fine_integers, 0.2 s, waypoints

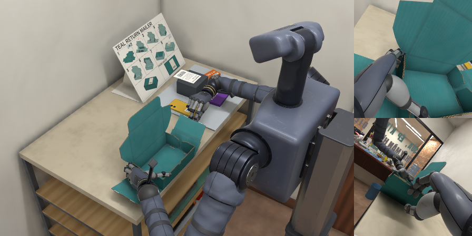R 490 -196 899, -8 71 -70, -9 69 72, 22, tips 15 28 124, 24 65 125, 6 66 125, -10 40 66, -22 39 60. L 467 116 870, 14 -86 -49, -98 -20 7, 96, tips 23 37 106, 21 -128 108, 4 -128 110, -12 -125 109, -29 -120 89. Base. Camera -254 873 1980, 48 -61 -64, -78 -62 0
49041,-19634,89924,1733,-28509,-12014,2209,1519,2840,12436,2383,6541,12533,591,6557,12493,-986,4017,6643,-2155,3885,5986,46743,11613,87043,17702,-13853,9587,9600,2332,3735,10555,2075,-12847,10776,374,-12783,10963,-1230,-12520,10944,-2904,-12004,8919,0,0,0

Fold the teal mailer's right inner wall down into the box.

47512,-16346,91439,1182,-28725,-11929,2174,1508,2834,12435,2361,6586,12532,592,6542,12510,-992,3951,6593,-2134,3885,5992,46761,11437,86156,17563,-14307,9732,9600,1697,801,12181,2059,-11235,11635,374,-12032,11255,-1237,-12461,10992,-2882,-11953,8970,-8,10,-2
